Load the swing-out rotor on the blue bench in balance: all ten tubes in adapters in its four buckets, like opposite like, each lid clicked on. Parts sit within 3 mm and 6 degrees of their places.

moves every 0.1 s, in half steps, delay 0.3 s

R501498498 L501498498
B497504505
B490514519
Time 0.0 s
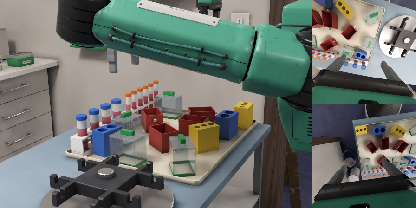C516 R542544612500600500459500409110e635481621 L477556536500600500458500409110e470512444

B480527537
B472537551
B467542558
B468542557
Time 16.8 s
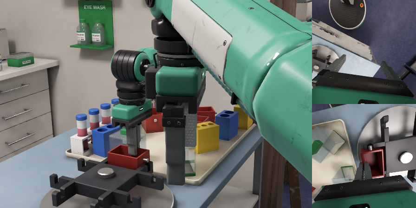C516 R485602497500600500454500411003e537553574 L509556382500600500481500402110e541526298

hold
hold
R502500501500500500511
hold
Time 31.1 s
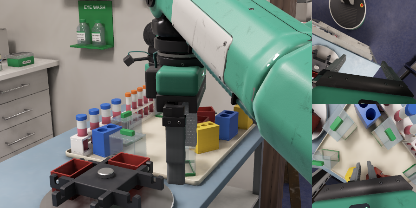C516 R504591558499600500460500592020e584545605 L509556382500600500481500402110e541526299

R577498588502522500500
R574498587501522498500
R574500587500524498500
R571504582500522500500
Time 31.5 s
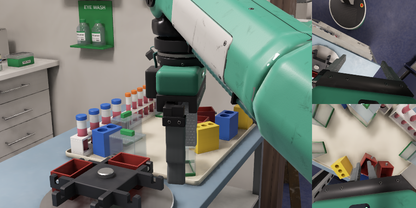C516 R520591576499600500476500597020e607541609 L509556382500600500481500402110e540526299

R553518557500516500500
R530530530500508500500
R511528512
R503514505502502500500
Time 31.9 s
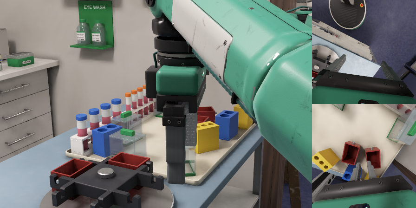C516 R533593592499600500491500600020e625536608 L509556382500600500481500402110e540526299

hold
R503498497500500500500
hold
R502498500
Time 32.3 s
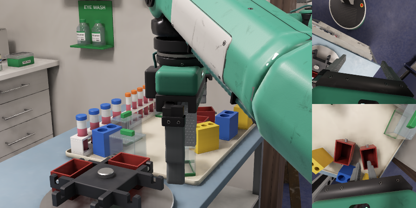C516 R534597594500600500493500600020e626536608 L508556382500600500481500402110e540526299

hold
hold
hold
hold
R501498498
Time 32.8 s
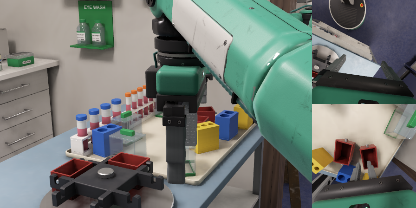C516 R535597594500600500492500600020e626536608 L509556382500600500481500402110e540526299

R501498496
R499498496
hold
R501498498
hold
R501500498
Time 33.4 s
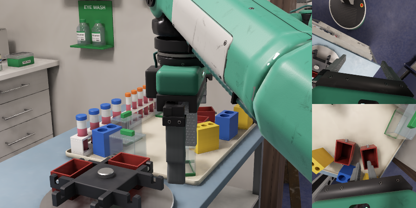C516 R534597593500600500492500600020e626536608 L509556382500600500481500402110e540526299

R503518495
R504540491
R504544491
R501536496
R501530498
R501528498
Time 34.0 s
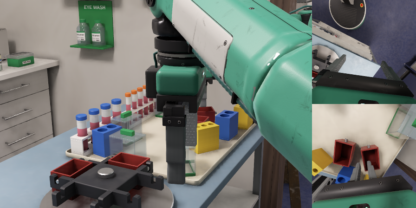C516 R535603592500600500492500600020e625537608 L509556382500600500481500402110e540526299

R502516500
R502506500
hold
R502498500500500500479
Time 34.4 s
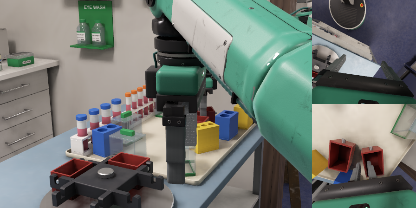C516 R535609592500600499492501600020e624537608 L509556382500600500481500402110e540526299

hold
hold
hold
hold
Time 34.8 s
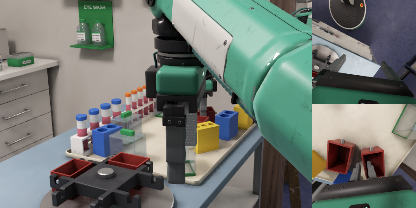C516 R535609592500600499492501600003e625537608 L509556382500600500481500402110e540526299

hold
R501464498
R501430498
R499400494
R494388485
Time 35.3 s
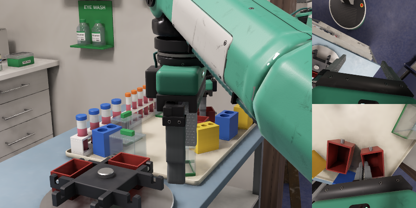C516 R535609592500600499492501600003e625537608 L509556382500600500481500402110e540526299

R483392463500504500500
R471408441500506500500e447504509
R458432420502508500500e424508508
R450452405502510500500e409512506
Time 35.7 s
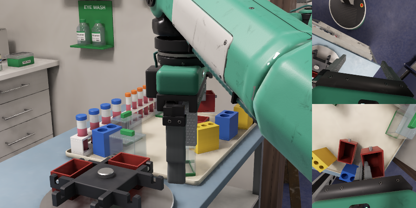C516 R533586589500600499493501600003e624536608 L509556382500600500481500402110e540526299

R448474397500512500500e397516498
R448486395500512500500e393516493
R448494395500510502500e390512485
R448500395500510502500
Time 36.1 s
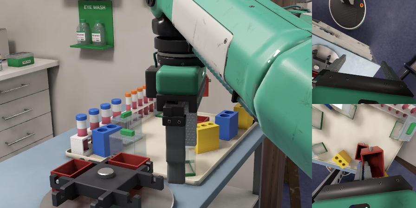C516 R523576571500600500501500600003e606538609 L509556382500600500481500402110e540526299

R448502395500510502500
R446502396500512500500
R446502396500512500500
R448502395500510500500
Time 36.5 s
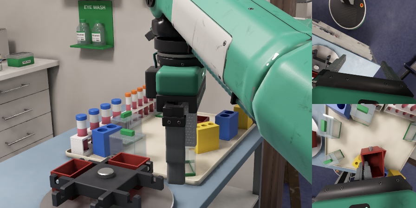C516 R514576552500600500507500600003e583541605 L509556382500600500481500402110e540526299

R450502395500510502500e396502445
R448500395500512502500e404480445
R448500397500512502500e407476438
R448502397500510500500e409486431
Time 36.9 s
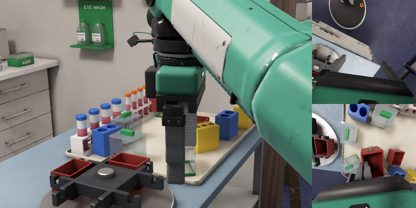C516 R502577530501600500515500599003e560543595 L508556382500600500481500402110e540526299

R448502397498510500500e414496424
R448500397499512502500e419502419
R450502397500512502500e424504413
R450504397500510500500e429498410
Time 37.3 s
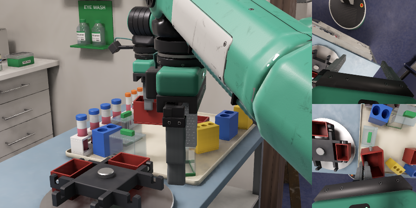C516 R491578509501600500523500597003e541540581 L509556382500600500481500402110e540526299

R448502397500510500500e433498403
R449502399500512502500e442502403
R449500399500512502500e447498398
R449502401500510502500e452494394
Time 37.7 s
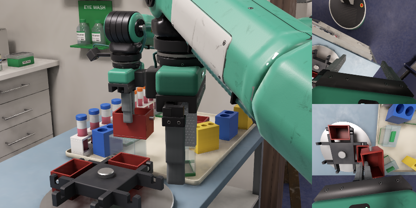C516 R480579487501600500531500595003e526539562 L509556382500600500481500402110e541526299

R449502399500510502500
R449504399499512502500
R451510401498512500500
R456522410500510500500
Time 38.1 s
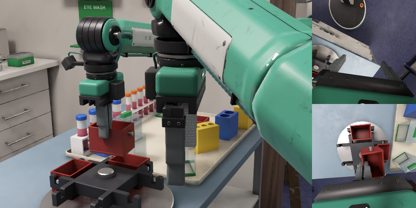C516 R468580465500600501539499592003e516538540 L509556382500600500481500402110e540526299

R469536438500506502500
R482544469500504502500
R494532493
R498512500
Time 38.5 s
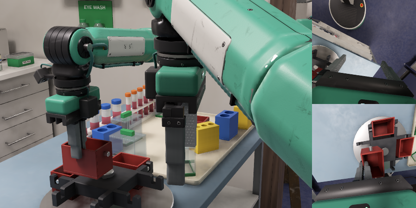C516 R458583445501600501546499589003e512539519 L508556382500600500481500402110e540526299

R502502501
hold
hold
hold
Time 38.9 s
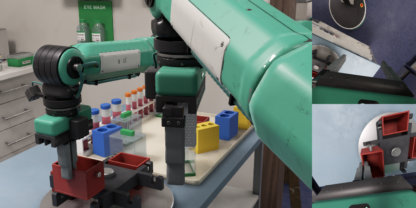C516 R456589442500600500547500588003e512541517 L509556382500600500481500402110e540526299

hold
hold
hold
R503496505
hold
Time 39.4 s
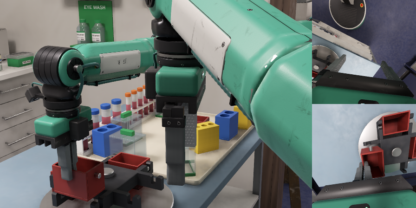C516 R456589442500600500547500588003e512541517 L509556382500600500481500402110e540526299

hold
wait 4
R501500504
R499506504
R499514502500498500500
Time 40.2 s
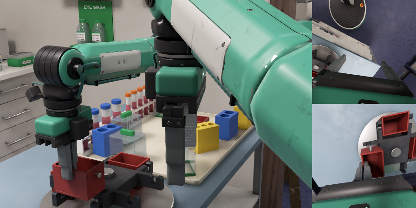C516 R456589443500600500547500588003e512541517 L509556382500600500481500402110e540526299

R500516502
R502520501
R502522501
R502526501
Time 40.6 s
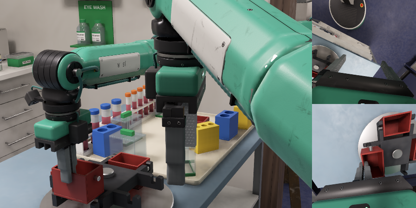C516 R456592443500600500546500589003e512543517 L508556382500600500481500402110e540526299

R502526501
R504526501
R502524501
R502524501
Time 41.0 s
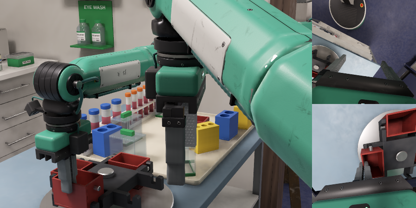C516 R455598443500600500546500589003e512546517 L509556382500600500481500402110e540526299

R503524503
R504520501
R502514501
R502506501
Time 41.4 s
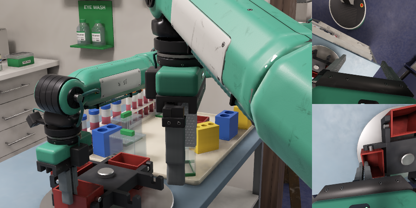C516 R455604443500600500546500589003e512549517 L509556382500600500481500402110e540526299

hold
hold
R502496501
hold
hold
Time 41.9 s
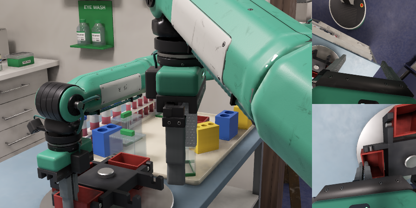C516 R455606443500600500546500589003e512550517 L509556382500600500481500402110e540526299

hold
R502498501500500500511
hold
hold
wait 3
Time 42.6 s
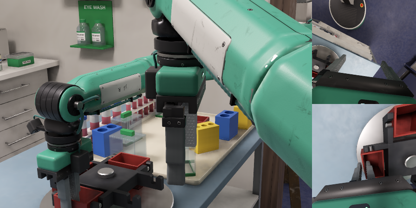C516 R455606443500600500546500589014e512550516 L509556382500600500481500402110e540526299

R505468503
R508438508
R520424532499500502500
R533434562
R546456588500498500500
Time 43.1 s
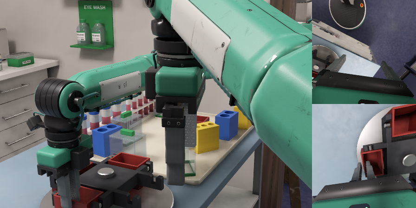C516 R456600443500600500546500589014e512547517 L508556382500600500481500402110e540526299

R553480598500498498503
R556496604500498498500
R556498604500498500500
R558500605502498500500
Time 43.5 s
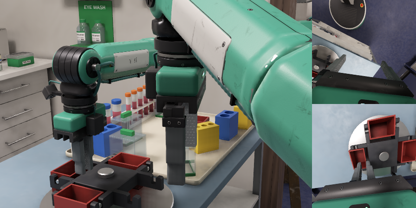C516 R465591461499600500545501589017e515543537 L509556382500600500481500402110e540526299

R558500605501498498500
R558500605500496498500
R558500605500496498503
R558500605
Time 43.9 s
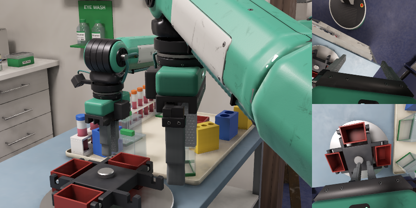C516 R476591480499600500544500590017e525544559 L509556382500600500481500402110e541526299

R558500603
R556500604500498500500
R556500606
R558500605501498498500
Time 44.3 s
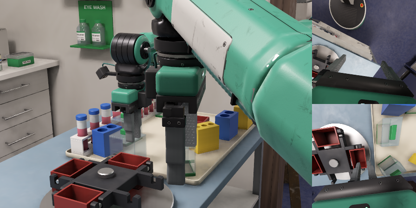C516 R487591501499600500542501591020e539545578 L509556382500600500481500402110e541526298

R558498603501498498500
R557498601
R557498601500496500500
R558498603
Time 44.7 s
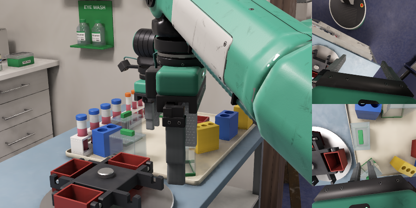C516 R499591523499600500541500591020e558545594 L509556382500600500481500402110e541526299

R558498603e607482542
R557498601500498498500
R557498601
R557500601500498500500
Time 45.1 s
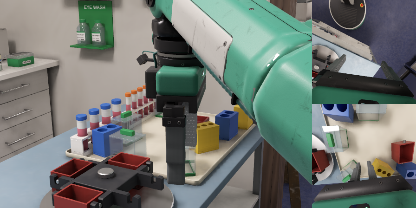C516 R512591547499600500539501592020e581542604 L509556382500600500481500402110e540526299

R554504596502498500500
R539518569
R522532538
R508528515
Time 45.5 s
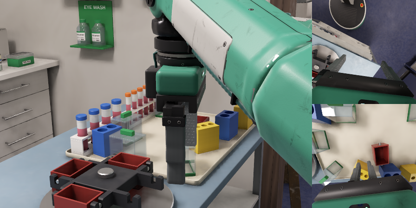C516 R522591565499600499538501593020e604540609 L509556382500600500481500402110e540527299

R503514503
hold
hold
hold
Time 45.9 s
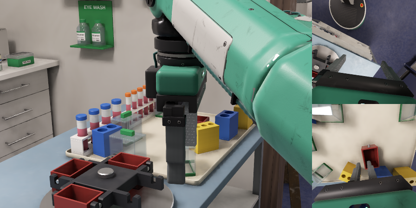C516 R524597570500600500537500593020e608540609 L508556382500600500481500402110e540527299

hold
hold
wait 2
R501498498
hold
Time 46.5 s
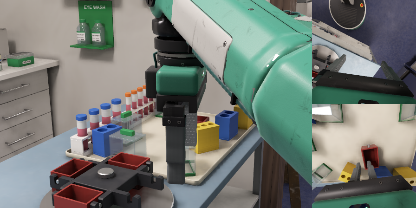C516 R524597570500600500538500593020e608540609 L509556382500600500481500402110e540527299

R501498498
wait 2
R501522498
R503542497
R503546497
R502536500
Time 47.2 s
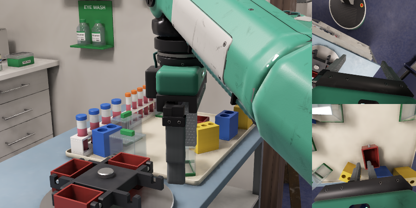C516 R524597570500600500538500593020e608540609 L509556382500600500481500402110e540527299

R502530500
R502526500
R501516498
hold
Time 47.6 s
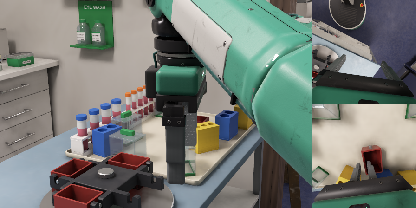C516 R524606569500600500538500593020e608542609 L509556382500600500481500402110e540527299

hold
R500498500500500500479
hold
R502498500
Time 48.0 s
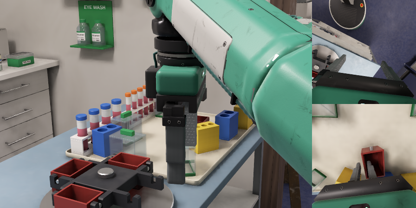C516 R524609569500600500538500593020e607543609 L509556382500600500481500402110e540527299

hold
hold
hold
R502468500
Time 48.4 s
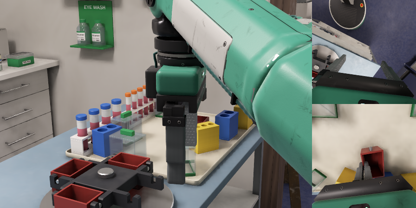C516 R524609569500600500538500593003e607543609 L509556382500600500481500402110e540527299

R502434500e498480500
R501406496500498500500e498478500
R499394488500496500500
R494396468500488500500
R489408445500480500500
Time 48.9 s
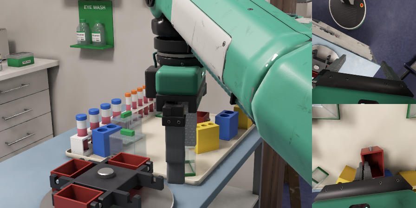C516 R524601569500600500538500593003e608540609 L509556382500600500481500402110e540526299

R483430422500472500500
R478450407500466500500
R478470398500464500500e406494484
R478484398500464500500
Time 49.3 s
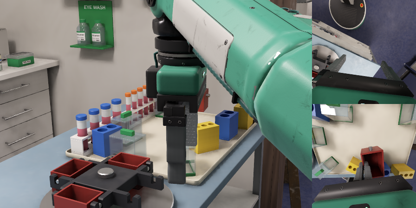C516 R522581562500600500528500596003e599538608 L509556382500600500481500402110e540526299

R478494398500464500500
R478500398500462500500
R480502398500462500500
R480502398500462500500
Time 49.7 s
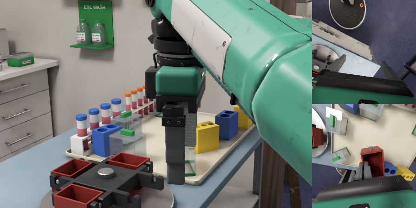C516 R517576538500600500499500600003e580537604 L509556382500600500481500402110e540526299

R478504398498464500500e405504449
R478504400498464500500e411500445
R480504400500464502500e411502439
R480502400500462502500e414500432
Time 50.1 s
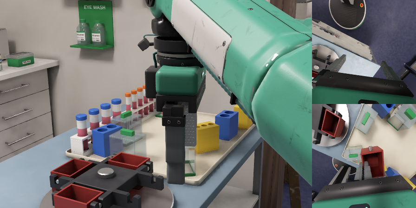C516 R513577520500600500474500597003e560539595 L509556382500600500481500402110e540526299

R478502398500462500500
R478502400500464500500
R480506400500464500500
R480502400499464502500
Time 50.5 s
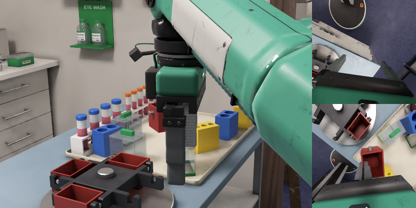C516 R508578499500600500450500586003e541538581 L508556382500600500481500402110e541525298

R480502400499462502500
R480506402498462500500
R481516404500464500500
R481526412500468500500
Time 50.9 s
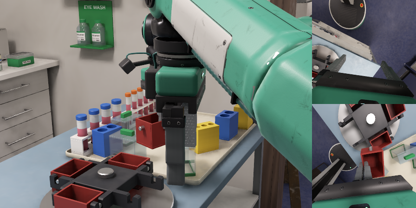C516 R503579478500600500429500570003e527539563 L508556382500600500481500402110e541525298

R487536437499476502500
R494542468499486502500
R500530492
R502512500
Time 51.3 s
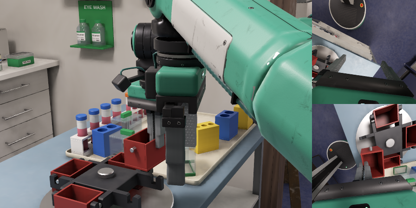C516 R498584458501600500413500550003e519542546 L508556382500600500481500402110e541525298

R502500501
hold
hold
hold
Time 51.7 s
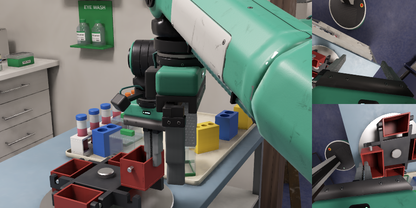C516 R498589455500600500412500547003e518544545 L509556382500600500481500402110e541525299

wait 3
R503496503
hold
R503498503
R503498503
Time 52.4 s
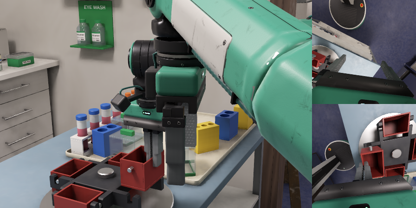C516 R498589456500600500412500547003e518544545 L509556382500600500481500402110e541525298

hold
hold
hold
hold
hold
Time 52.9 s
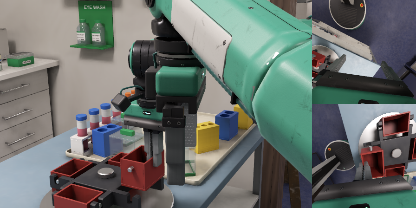C516 R498589456500600500412500547003e519544546 L509556382500600500481500402110e541525298

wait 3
R502504501
R500510502500498502500
R500518502
R502524501
R504528501
R502530501
R502530501
